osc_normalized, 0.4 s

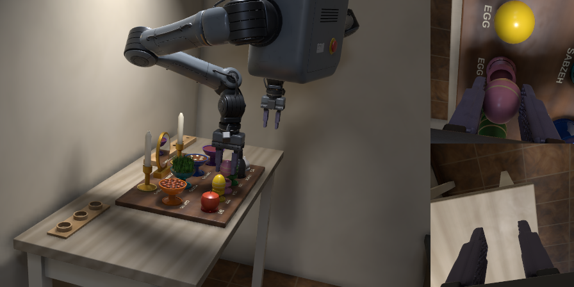R 279 -481 115, 0 0 -100, -97 -26 0, 38. L 163 66 96, 0 0 -100, 97 25 0, 40. Base. Camera -578 1336 634, 50 -81 -30, -84 -54 7

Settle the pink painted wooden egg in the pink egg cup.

[0.000, 0.000, 0.000, 0.000, 0.000, 0.000, 0.19, -0.001, 0.001, -0.007, -0.013, 0.000, -0.001, 0.23, 0.000, 0.000, 0.000]
